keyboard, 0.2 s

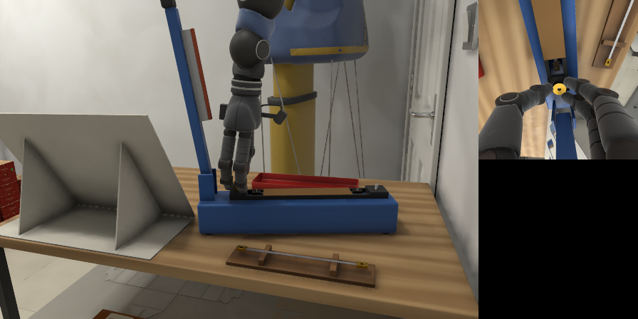R -12 247 738, -12 99 3, -27 -1 -96, 16, tips 0 -21 177, 15 19 178, -15 16 178. Base. Camera 356, -1 27 96, 100 4 0

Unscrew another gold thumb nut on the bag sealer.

> a1 q19 x16 thumb 0 6 -2 index 0 -3 -1 middle 0 -4 -2
